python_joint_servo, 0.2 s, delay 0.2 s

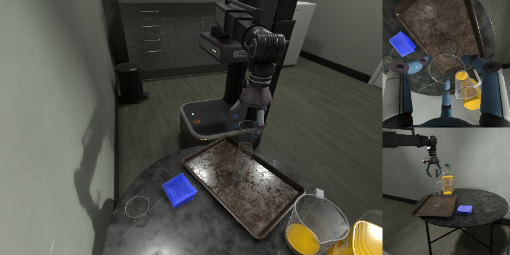R joints -74 126 131 0 -87 -68, 247 680 663, 1 5 -100, -78 62 2, 64, tips 0 -39 146, 35 20 146, -34 20 146. Torso joints 429. Camera 589 1114 1042, -24 -76 -60, -96 30 1
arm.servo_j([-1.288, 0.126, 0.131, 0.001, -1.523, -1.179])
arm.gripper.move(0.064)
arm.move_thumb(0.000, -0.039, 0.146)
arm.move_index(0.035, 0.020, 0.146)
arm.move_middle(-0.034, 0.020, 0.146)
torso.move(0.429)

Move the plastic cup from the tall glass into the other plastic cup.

arm.servo_j([-1.188, 0.109, 0.114, -0.005, -1.215, -1.174])
arm.gripper.move(0.048)
arm.move_thumb(0.000, -0.037, 0.146)
arm.move_index(0.031, 0.018, 0.146)
arm.move_middle(-0.031, 0.018, 0.146)
